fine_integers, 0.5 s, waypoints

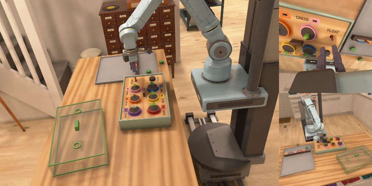R 511 66 141, 0 0 -100, 37 -93 0, 16. Base. Camera 433 1175 760, 5 -82 -57, -99 2 -11
51118,6635,14147,-30819,-5983,60,1594,0,0,0

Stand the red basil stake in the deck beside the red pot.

50738,-5773,11869,-27955,-14273,-50,1594,2,9,0
